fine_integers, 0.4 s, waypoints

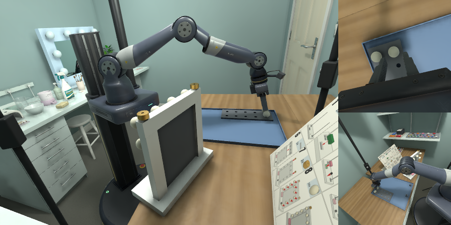R 615 427 75, 23 10 -97, 40 -91 1, 38. Base. Camera 843 -413 454, -66 62 -43, 72 68 -12
61486,42690,7454,-30050,-6349,-3811,3799,0,0,0

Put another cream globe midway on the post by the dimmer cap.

61756,43125,7038,-29967,-6400,-3896,3799,11,-4,0
